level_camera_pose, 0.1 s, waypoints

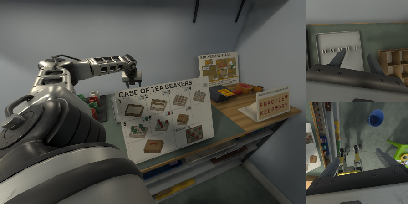R 365 126 -38, 0 100 0, 61 0 -79, 110. L -126 356 661, -2 89 46, 100 0 5, 66. Base. Head 52 36. Camera 474, 0 59 80, 100 0 0
R591531241500600500561500421110 L469589415498589546600500505066 B500500500 E500500

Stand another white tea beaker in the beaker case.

R591532240 L443589415490590543597500522066 E499500
